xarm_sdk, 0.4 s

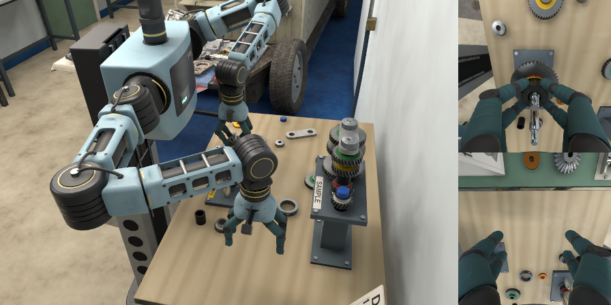R 360 -390 166, 0 0 -100, -100 5 0, 94, tips 19 -56 131, 19 55 131, -19 55 132, -19 -55 131. L 241 4 143, 0 0 -100, 100 -5 0, 14, tips 19 15 130, 19 -16 130, -19 -19 130, -19 19 131. Base. Camera 443 -957 828, -18 78 -60, 98 19 -5
right.set_servo_cartesian([360.0, -390.4, 166.4, 179.9, 0.0, -92.8])
right.set_gripper_position(716)
right.move_thumb(18.6, -55.6, 130.9)
right.move_index(18.6, 54.7, 131.4)
right.move_middle(-18.6, 55.3, 131.6)
right.move_ring(-18.6, -55.0, 131.3)
left.set_servo_cartesian([241.2, 4.1, 142.6, 179.9, 0.1, 87.0])
left.set_gripper_position(109)
left.move_thumb(19.2, 14.9, 129.7)
left.move_index(18.6, -15.6, 130.0)
left.move_middle(-18.6, -18.8, 130.5)
left.move_ring(-18.6, 19.2, 130.5)
base.move(0.0, 0.0, 0.0)

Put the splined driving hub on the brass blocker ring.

right.set_servo_cartesian([360.0, -390.5, 166.3, 179.9, 0.0, -92.8])
right.set_gripper_position(718)
right.move_thumb(18.6, -55.4, 130.9)
right.move_index(18.6, 54.6, 131.4)
right.move_middle(-18.6, 55.2, 131.5)
right.move_ring(-18.6, -55.8, 131.2)
left.set_servo_cartesian([241.3, 4.4, 146.3, 179.9, 0.0, 87.0])
left.set_gripper_position(162)
left.move_thumb(19.4, 19.8, 129.6)
left.move_index(18.6, -20.1, 130.1)
left.move_middle(-18.6, -23.7, 130.5)
left.move_ring(-18.6, 24.1, 130.5)
